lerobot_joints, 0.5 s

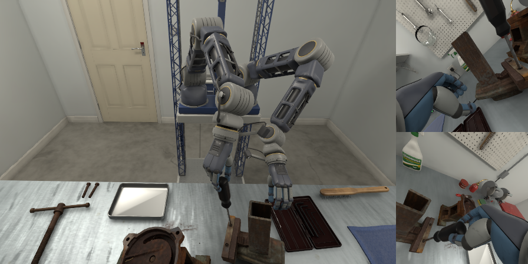R joints -12 44 1 71 -32 42 76, 871 -36 254, 5 19 -98, 76 -64 -8, 14, tips 13 21 104, 13 58 105, 5 38 53, -9 36 47. L joints 36 60 47 107 18 -42 -45, 837 134 131, 42 -7 -90, -90 -9 -42, 30, tips 13 -18 105, 18 -61 105, 3 -60 105, -10 -61 102. Torso joints 674. Camera 1237 -96 667, -82 -1 -57, -2 100 0
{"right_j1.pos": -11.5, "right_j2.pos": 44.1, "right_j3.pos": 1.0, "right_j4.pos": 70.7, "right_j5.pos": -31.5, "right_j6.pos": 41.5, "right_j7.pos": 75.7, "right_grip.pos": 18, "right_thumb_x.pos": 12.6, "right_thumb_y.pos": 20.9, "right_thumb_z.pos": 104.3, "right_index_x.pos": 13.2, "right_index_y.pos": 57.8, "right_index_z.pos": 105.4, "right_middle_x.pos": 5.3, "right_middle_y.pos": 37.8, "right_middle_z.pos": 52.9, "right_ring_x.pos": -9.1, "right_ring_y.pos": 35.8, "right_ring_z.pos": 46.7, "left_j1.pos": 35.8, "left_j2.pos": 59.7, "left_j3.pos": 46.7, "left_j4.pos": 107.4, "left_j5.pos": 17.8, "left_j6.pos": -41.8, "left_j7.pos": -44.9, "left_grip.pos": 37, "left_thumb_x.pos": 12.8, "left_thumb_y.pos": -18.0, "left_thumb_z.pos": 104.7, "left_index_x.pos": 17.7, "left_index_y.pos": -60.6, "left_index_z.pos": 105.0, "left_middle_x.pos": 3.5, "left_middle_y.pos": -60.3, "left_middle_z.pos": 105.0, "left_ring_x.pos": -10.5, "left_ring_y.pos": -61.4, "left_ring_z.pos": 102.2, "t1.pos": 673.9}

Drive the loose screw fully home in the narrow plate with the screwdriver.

{"right_j1.pos": -17.5, "right_j2.pos": 61.9, "right_j3.pos": -7.9, "right_j4.pos": 34.1, "right_j5.pos": -21.5, "right_j6.pos": 84.8, "right_j7.pos": 101.3, "right_grip.pos": 0, "right_thumb_x.pos": 16.2, "right_thumb_y.pos": 53.8, "right_thumb_z.pos": 90.3, "right_index_x.pos": 18.5, "right_index_y.pos": 24.6, "right_index_z.pos": 89.6, "right_middle_x.pos": 5.3, "right_middle_y.pos": 37.8, "right_middle_z.pos": 52.9, "right_ring_x.pos": -9.1, "right_ring_y.pos": 35.9, "right_ring_z.pos": 46.6, "left_j1.pos": 35.8, "left_j2.pos": 59.7, "left_j3.pos": 46.8, "left_j4.pos": 107.5, "left_j5.pos": 17.8, "left_j6.pos": -41.9, "left_j7.pos": -44.8, "left_grip.pos": 38, "left_thumb_x.pos": 12.8, "left_thumb_y.pos": -17.6, "left_thumb_z.pos": 103.9, "left_index_x.pos": 17.6, "left_index_y.pos": -61.4, "left_index_z.pos": 105.3, "left_middle_x.pos": 3.5, "left_middle_y.pos": -60.5, "left_middle_z.pos": 105.0, "left_ring_x.pos": -10.5, "left_ring_y.pos": -61.6, "left_ring_z.pos": 102.2, "t1.pos": 673.9}
